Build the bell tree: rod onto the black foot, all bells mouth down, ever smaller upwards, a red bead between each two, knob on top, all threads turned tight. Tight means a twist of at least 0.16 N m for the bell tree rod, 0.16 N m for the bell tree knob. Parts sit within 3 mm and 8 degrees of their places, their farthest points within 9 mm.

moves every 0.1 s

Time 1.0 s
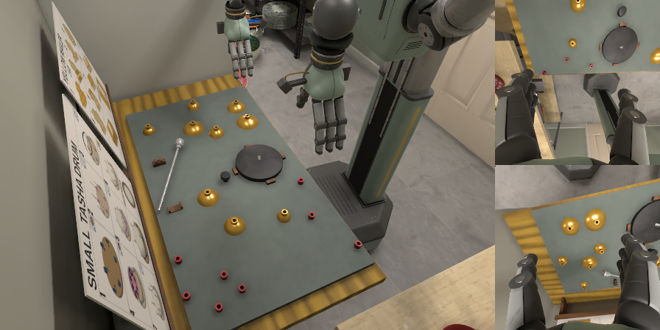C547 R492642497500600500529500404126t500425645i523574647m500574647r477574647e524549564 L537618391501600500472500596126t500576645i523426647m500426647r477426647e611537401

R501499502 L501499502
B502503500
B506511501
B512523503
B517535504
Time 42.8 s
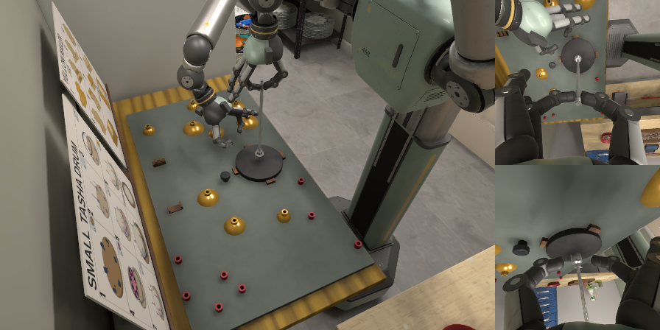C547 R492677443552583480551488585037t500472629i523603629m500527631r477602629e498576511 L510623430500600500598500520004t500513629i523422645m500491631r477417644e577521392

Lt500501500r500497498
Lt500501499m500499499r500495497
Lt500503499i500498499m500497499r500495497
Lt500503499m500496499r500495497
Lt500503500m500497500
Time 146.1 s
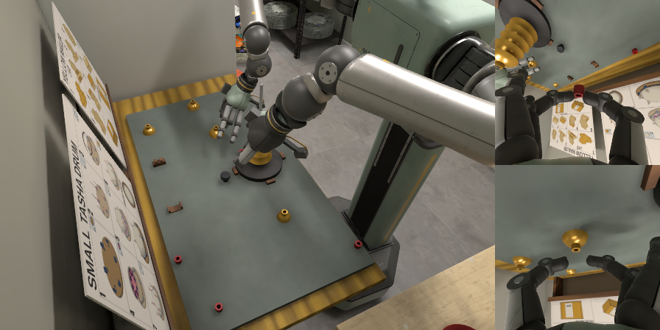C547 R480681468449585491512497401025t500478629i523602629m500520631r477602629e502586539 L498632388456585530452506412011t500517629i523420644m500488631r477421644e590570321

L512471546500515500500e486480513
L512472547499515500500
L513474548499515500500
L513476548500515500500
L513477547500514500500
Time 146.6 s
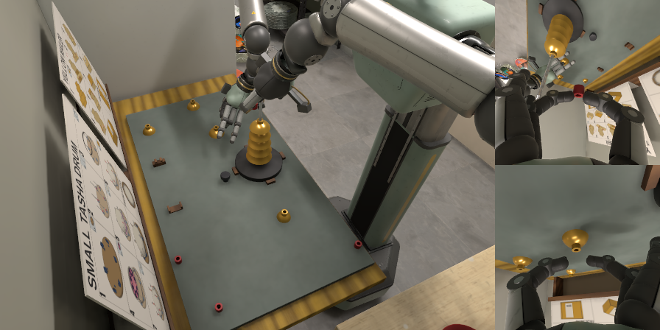C547 R480681469449585491512496401025t500478629i523602629m500520631r477602629e502586539 L506618413466585540430505429011t500517629i523422645m500488631r477422645e581560329

L512480543500513500500e484484519
L511483537500511500500
L508487526500508500500
L505492516501505500500
L503496507
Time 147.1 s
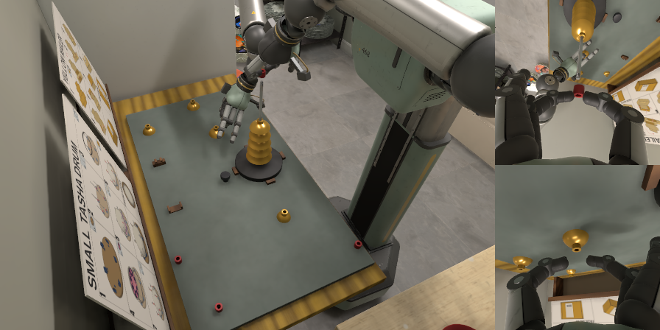C547 R480681469449585491512496401025t500478629i523602629m500520631r477602629e502586539 L510610431473585545418505443011t500517629i523422645m500488631r477422645e575553337

hold
hold
hold
hold
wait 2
L501500499
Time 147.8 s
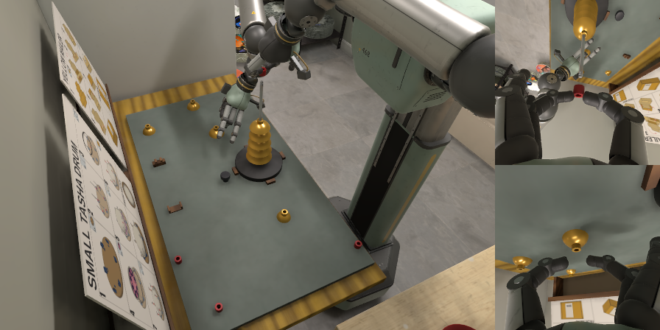C547 R480681469449585491512496401025t500478629i523602629m500520631r477602629e502586539 L511610431473585546418505443011t500517629i523422645m500488631r477422645e575553337

hold
hold
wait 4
R498504500 L501504501
R495509499 L501509501
R493513499 L501511501
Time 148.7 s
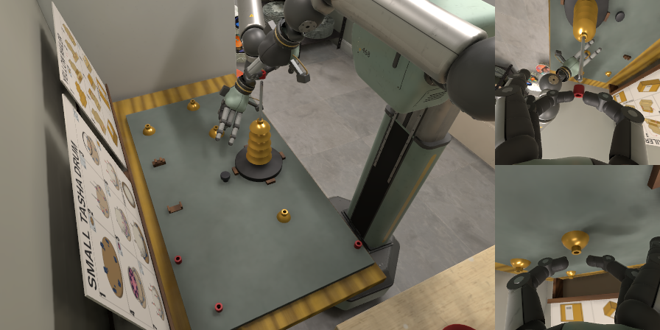C547 R478684468449585491512496401025t500478629i523602629m500520631r477602629e502587539 L511613431473585546418505443011t500517629i523422645m500488631r477422645e575554337

R493514499 L501511500
R494512499 L501512500
R496509499 L501515500
R498504500 L502523500
Rt500502500m500498500 L502533499e493515497
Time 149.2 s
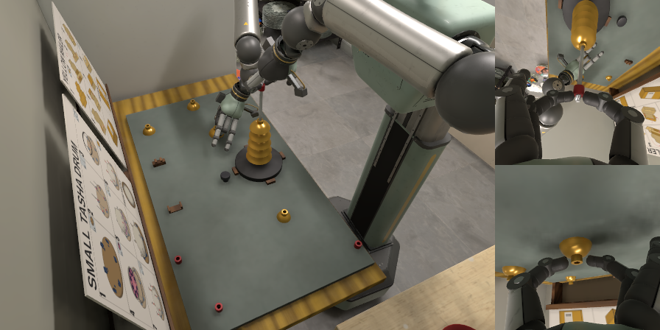C547 R475689468449585491512497401024t500478629i523602629m500520631r477602629e502591539 L510623431474585546418505443011t500517629i523422645m500488631r477422645e572559336

R501499500t500505500m500494500 L501540500e492517497
R502500500499501500500t500509500 L501544500
Rt500504500m500494500 L501539500
R501499500t500503500m500494500 L502532500
Rt500502500 L502522500
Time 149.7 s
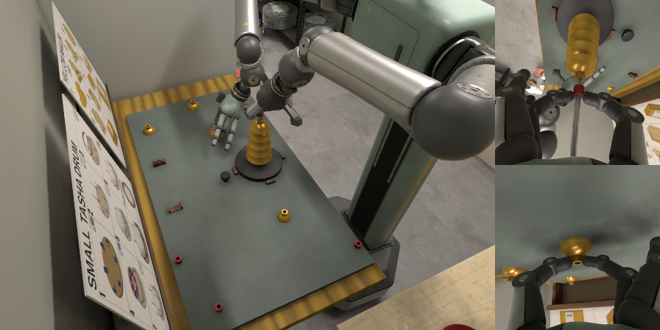C547 R475689468449585491511496401012t500484629i523602629m500513632r477602629e502592540 L511643431474585546418505443011t500517629i523422645m500488631r477422645e568569335

Rt500500499i500499501m500497498 L502512499t500494497m500510495
Rt500502497i500496503m500494495r500497503 L501505500t500498499m500504498
R501498500i500494505r500493506 Lt500501500m500499500
Rt500504498i500494505m500494497r500492506 L501499500
R501497500i500494505r500493506 L502498499t500502500
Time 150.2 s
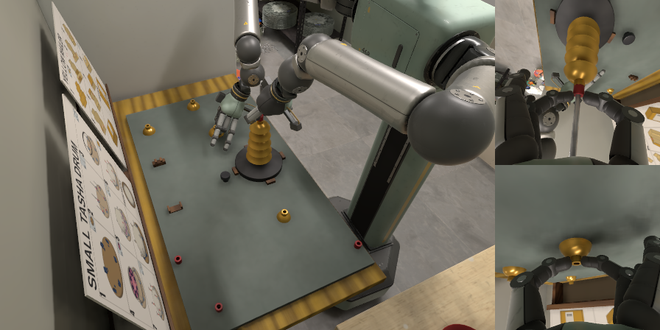C547 R475689468449585491511496401012t500483629i523597634m500512631r477595635e502591540 L511645431474585546418505443012t500517629i523422645m500487631r477422645e567571335

R501492500i500494505r500494505 L505498495t500503500i500494497m500496500r500494497
R501485500501499500500i500493504r500493504 L509497490t500505500i500485492m500493500r500486492
R502472499i500493504r500496503e501482499 L516494480i500483490r500486492
R504461499500498501500i500493504r500499500e504475504 L521493470t500502500i500485490r500487491
R507456498500494501500i500494503m500493497 L519497461500498500500i500489492r500488491
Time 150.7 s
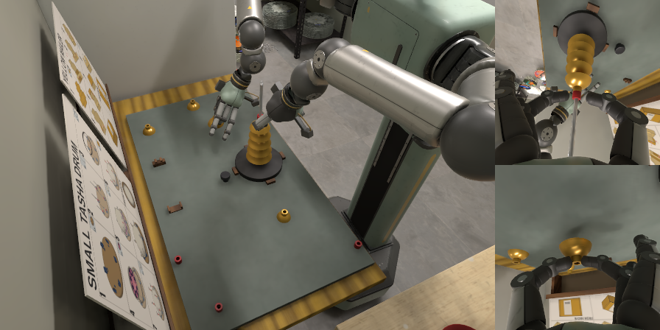C547 R476676468448585489514496401011t500483629i523587640m500513631r477587641e503584541 L517643421473585546418505443023t500521629i523404635m500481631r477406636e576571328

R511457497501488500500t500505497i500494503m500492496r500502499 L513503456500495500500i500492494r500490492e538509477
R514459496500484500500t500506497i500495503m500491495 L501510453500491500500e534511481
R515461496500482500500t500507496i500496502m500490494 L491515452500489499500i500498498e526513486
R515461497500481500500i500496502m500488494r500501499 L487517451500488499500e522515489
R515461496500481500500t500508496i500496502m500487493 L486517451500488500500e520513491
